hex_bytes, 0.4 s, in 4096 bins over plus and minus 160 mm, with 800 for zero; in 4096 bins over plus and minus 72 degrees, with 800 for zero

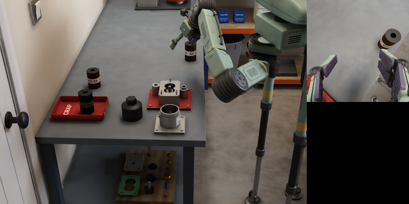R 95 768 1724, -32 82 48, 83 -1 56, 90. Base. Camera 916, -2 52 85, 100 4 0

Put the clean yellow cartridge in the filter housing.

825C6A89673788A92A40A800800800
